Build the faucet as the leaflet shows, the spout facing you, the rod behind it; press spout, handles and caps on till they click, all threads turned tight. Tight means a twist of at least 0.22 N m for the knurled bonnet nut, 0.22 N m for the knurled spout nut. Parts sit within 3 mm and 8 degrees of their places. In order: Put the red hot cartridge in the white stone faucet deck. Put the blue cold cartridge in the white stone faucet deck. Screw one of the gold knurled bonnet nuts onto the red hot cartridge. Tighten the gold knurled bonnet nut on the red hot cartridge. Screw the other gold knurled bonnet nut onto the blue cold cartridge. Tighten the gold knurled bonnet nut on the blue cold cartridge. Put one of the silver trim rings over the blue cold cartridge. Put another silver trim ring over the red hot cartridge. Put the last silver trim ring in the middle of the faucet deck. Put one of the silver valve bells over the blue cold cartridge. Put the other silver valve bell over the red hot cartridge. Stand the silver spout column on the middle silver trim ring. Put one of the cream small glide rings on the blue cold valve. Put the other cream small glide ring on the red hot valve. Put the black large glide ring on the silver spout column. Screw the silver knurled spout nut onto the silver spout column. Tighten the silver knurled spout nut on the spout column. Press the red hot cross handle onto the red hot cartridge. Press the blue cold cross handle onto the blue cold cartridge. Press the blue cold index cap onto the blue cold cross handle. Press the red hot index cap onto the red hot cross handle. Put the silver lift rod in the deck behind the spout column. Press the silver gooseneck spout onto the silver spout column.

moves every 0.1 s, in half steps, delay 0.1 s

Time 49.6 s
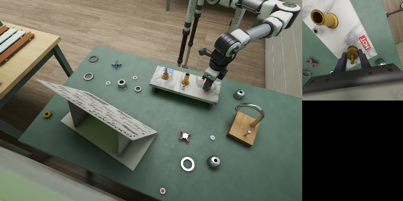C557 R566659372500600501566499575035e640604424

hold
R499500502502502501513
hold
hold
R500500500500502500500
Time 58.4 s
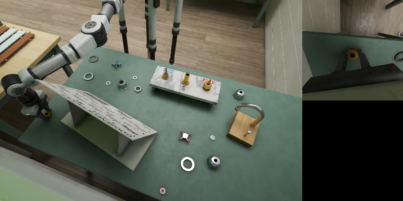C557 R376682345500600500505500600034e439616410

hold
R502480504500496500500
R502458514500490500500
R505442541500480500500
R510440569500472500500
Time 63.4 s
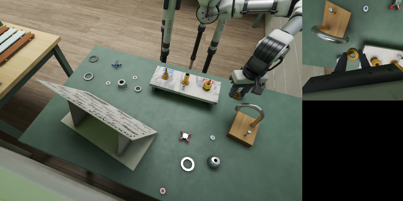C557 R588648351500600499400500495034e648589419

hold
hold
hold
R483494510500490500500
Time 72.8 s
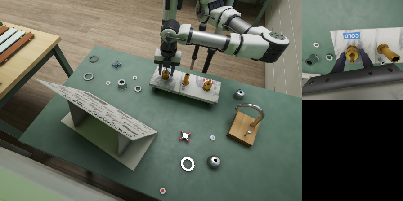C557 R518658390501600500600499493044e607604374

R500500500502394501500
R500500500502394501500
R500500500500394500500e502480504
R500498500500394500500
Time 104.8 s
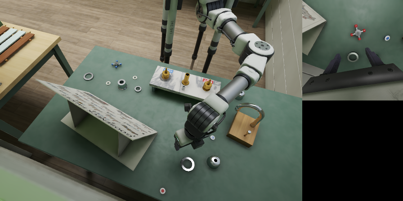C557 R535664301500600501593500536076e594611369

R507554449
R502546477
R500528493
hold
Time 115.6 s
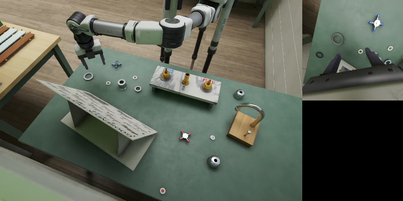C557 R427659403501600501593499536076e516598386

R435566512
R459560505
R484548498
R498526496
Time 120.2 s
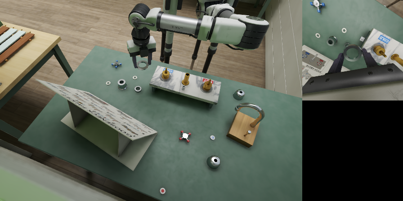C557 R493645391500600500595500531057e582587371

R605486477501502498500
R607490478501504498500
R607496478
R607500478
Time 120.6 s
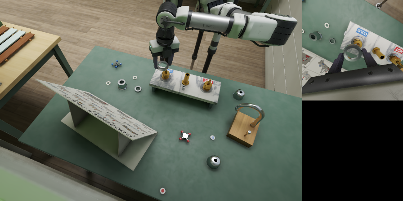C557 R516642387500600500596500529057e606589377

R601512479500502500500
R590526481
R564544486501502498500
R530562492
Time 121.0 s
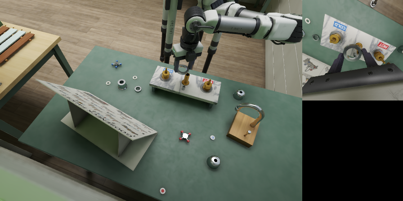C557 R537644383499600500596501527057e628596389

R508568499
R501556498
R500536500
hold
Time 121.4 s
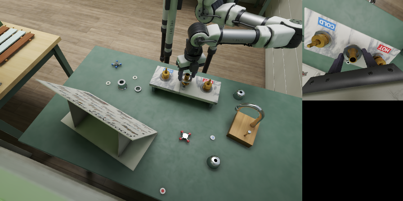C557 R542657382500600501596500527057e631603390

R500502500
hold
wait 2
R500502497
R502504494
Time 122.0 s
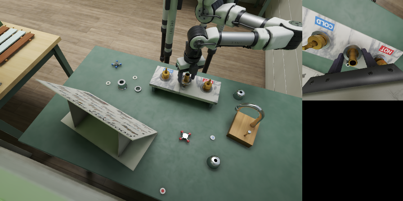C557 R542659382500600501596500527057e632604390

R502506494
R502510497
R500512500
R500510500
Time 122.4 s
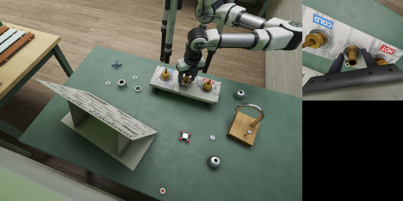C557 R542661381500600501596500527057e632605391

R500510500
R500510500
hold
R500502500500500500513
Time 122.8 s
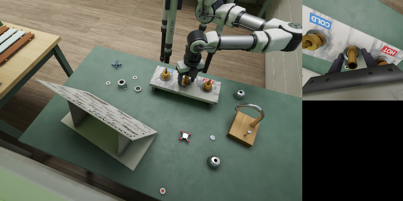C557 R542663381500600501596500527057e632606390

hold
hold
hold
hold
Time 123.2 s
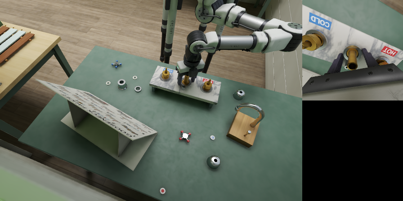C557 R542663381500600501596500527067e632606390

hold
hold
hold
R500478497
R501456488500500500495
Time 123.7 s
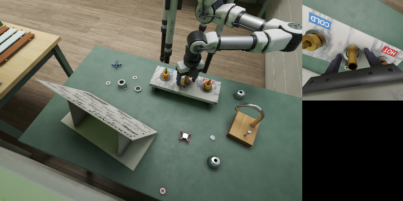C557 R542663381500600501596500527070e632606390

R509446460500498500500
R518450430500496500500
R522464407
R524478397498498499500
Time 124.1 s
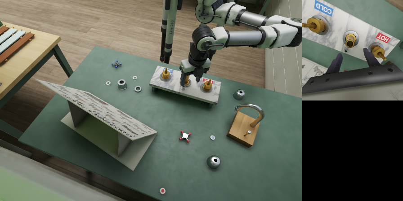C557 R545652370500600501596500528065e632602391

R525490393498496499500
R526498391
R523504391500498500500
R523508391499498502500
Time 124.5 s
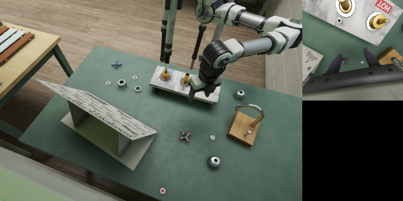C557 R550650347500600501595500530065e630601389

R523514391497496500500
R525518393
R523522391498498499500
R522526393498496499500
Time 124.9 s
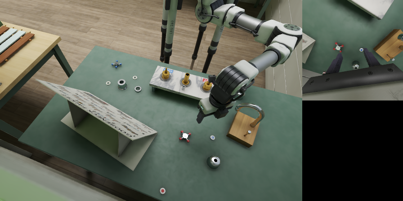C557 R556653323500600500595500532065e624603384

R523530396
R523536399498498499500
R521546405497498500500
R516554416497496500500
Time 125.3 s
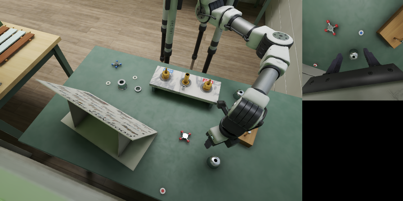C557 R561659301500600501594500534065e613606377

R511554444
R504548473498498499500
R501528491
hold
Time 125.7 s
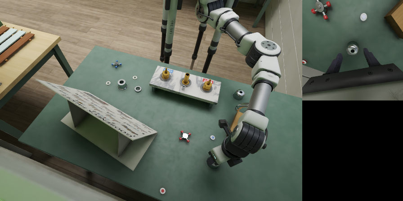C557 R563670291500600500593500536065e604612372

hold
hold
hold
R500524500
R502546501
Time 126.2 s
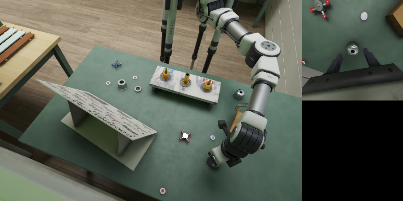C557 R563670291500600500593500536065e604612372

R502552501
R500544500500500500460
R499526502500498500460
R499508502500498500460
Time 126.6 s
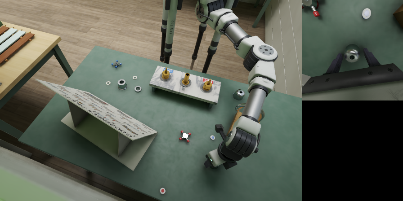C557 R564680291500600500593500536065e604617372

R500500500500498500500
R500500500500500500460
R500500500500500500490
R500500500500500500490
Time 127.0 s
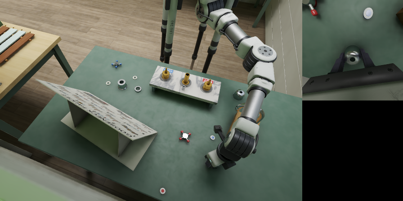C557 R564681291500600500593500537047e604618372

R500500500500500500490
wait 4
R499480502
R496458509
R486440530
R477434553
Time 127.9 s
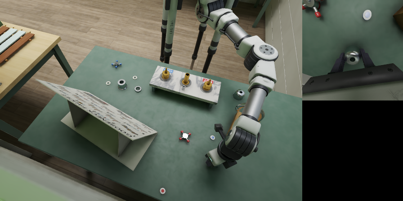C557 R563677292500600499593500537047e605615373

R470438570
R465444581
R462450584e535482520
R463452587
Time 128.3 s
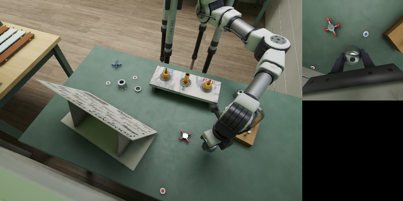C557 R557664306500600499593500537047e613608377

R462456588
R461458590
R461464590
R459464591
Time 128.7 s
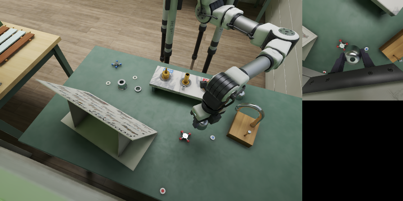C557 R548655325500600499593500537047e619604381

R459466591
R459468591
R458472593
R457472592
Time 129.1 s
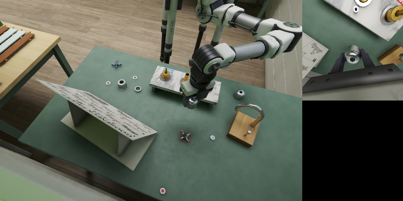C557 R539647344500600499593500537047e621599383

R457474592
R457478595
R457482595
R457486595
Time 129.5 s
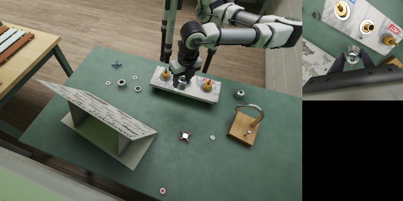C557 R530642364500600500593500537047e618594382

R457492595
R458504590
R466520572
R478534548
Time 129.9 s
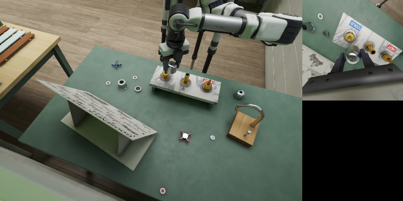C557 R521641384500600500593500537047e611590379

R488540524
R495540507
R500524500
hold
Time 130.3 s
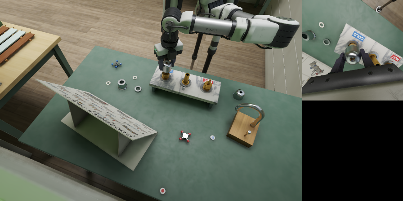C557 R518649390500600500593500537047e607592377

hold
hold
hold
R498502499
R500506497
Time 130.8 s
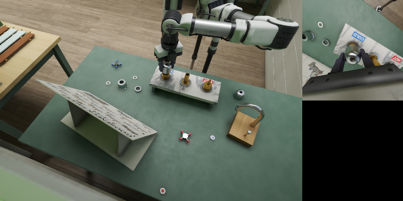C557 R518650390500600500593500537047e608592377

R501510496
R500512497
R500510500
R500510500
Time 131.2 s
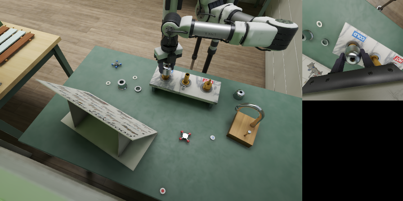C557 R518652390500600500593500537047e608593377

R500510500
R500512500
R500512500
R500510500
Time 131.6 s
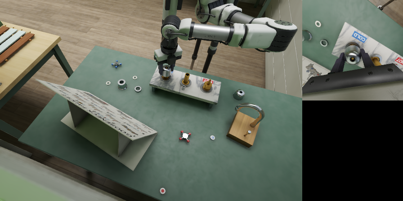C557 R518655390500600500593500537047e608594376

R500510500
R500510500
R500510500
R500510500
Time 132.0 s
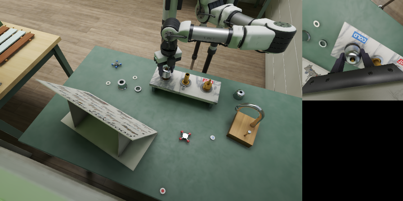C557 R518657390500600500593500537047e608595376

R500510500
R500510500
R500512500
R500510500
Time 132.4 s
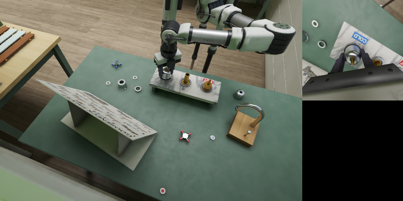C557 R518659390500600500593500537047e607597376

R500506500
R500502500500500500512
hold
hold
hold
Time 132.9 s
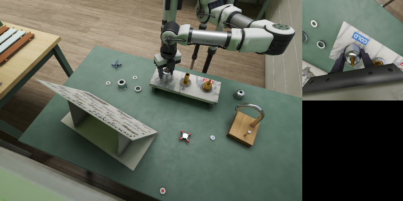C557 R518661390500600500593500537053e607597376

hold
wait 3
R500478500
R503454500
R511436495
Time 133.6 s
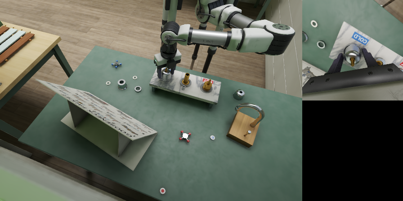C557 R518659390500600500593500537059e607596376

R525430489500502500506
R552438475e554490531
R577452464e575504543
R592466460e585514553
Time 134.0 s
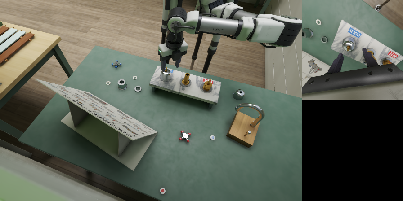C557 R524645387499600500593500536060e614592380

R599478460500500497500
R603488463
R605496467e581498582
R606502472e577490592
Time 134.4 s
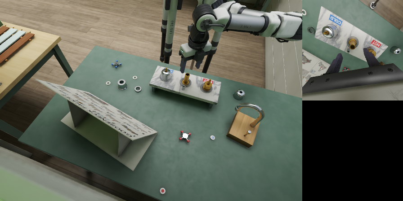C557 R545639379500600500593500536065e633596393

R605504477e568504588
R606510479e559496593
R606516482e552500593
R607518488e545520586
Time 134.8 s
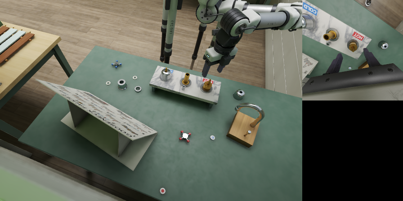C557 R568641374500600500593500536065e648595414

R606524492
R604532495
R602538499
R596548502500500497500
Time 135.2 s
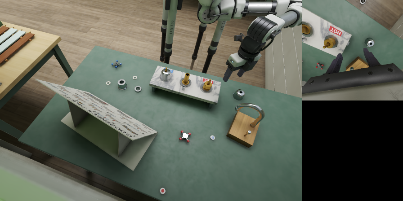C557 R591646372499600500593500536065e657602432

R587560505
R565572505
R545580502
R523570502
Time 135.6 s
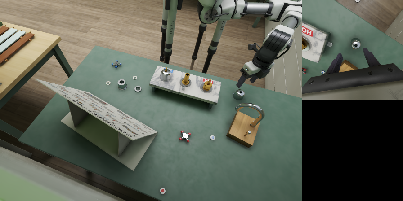C557 R609659373500600500593500536065e660612447

R507550500
R500526500
hold
hold
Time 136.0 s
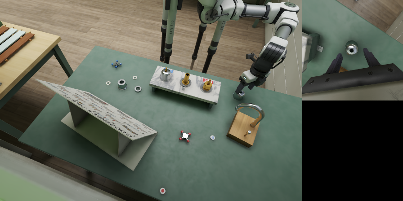C557 R612670374500600500593500536065e660617449

hold
hold
R497512500
R494526501
R496536502
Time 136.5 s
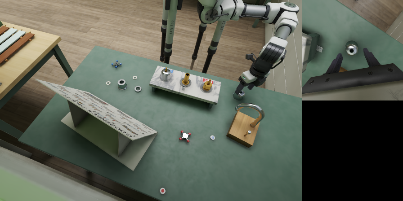C557 R612671374500600500593500536065e660618449

R499540502
R499536502500502500500
R498528499500504500460
R500516500500502500460
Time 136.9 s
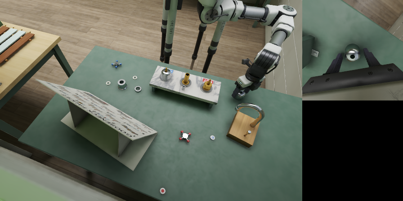C557 R611679374500600500594500535065e660622450

R500504500500498500460
hold
R500500500500498500460
R500500500500500500490
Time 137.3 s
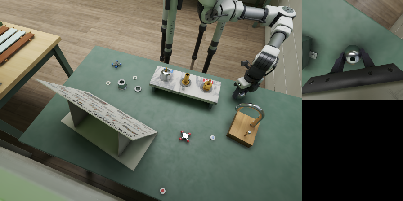C557 R611681374500600500594500535047e660622450

R500500500500500500490
R500500500500500500490
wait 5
R500482500
R500462500
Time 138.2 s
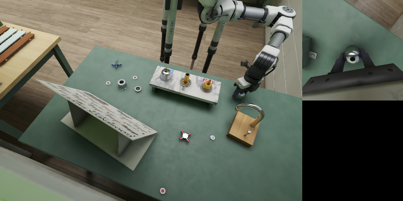C557 R611681374500600500594500535047e660622450

R500440500
R499424502e501468496
R499412502
R500408500
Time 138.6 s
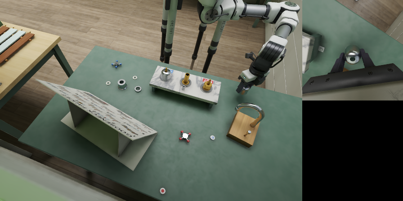C557 R611667374500600500593500535047e660617449

R500410500e499434502
R500414500e493420503
R500426500e493438503
R499444502e494464501
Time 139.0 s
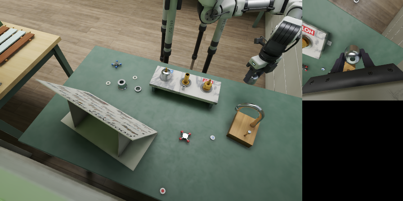C557 R611647374501600500593499536047e660603449

R500470500e497482500
hold
hold
hold
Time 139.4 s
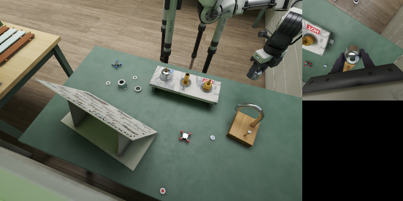C557 R611642374500600500593500536047e659598449

B500500499
B498496492
B494490478
B489484462
